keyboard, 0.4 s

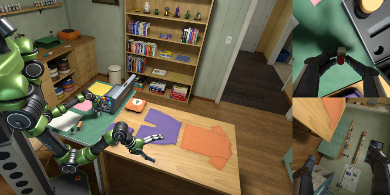R 103 774 601, 94 31 15, 24 -89 39, 126, tips 0 -75 146, 12 74 147, -12 74 147. L -371 1049 1188, 0 100 0, 84 0 54, 15, tips 0 16 145, 12 -17 147, -12 -17 146. Base. Camera 1895, 3 58 81, 100 -6 0

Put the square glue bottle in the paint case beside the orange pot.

L> r32 w16 e10 x15
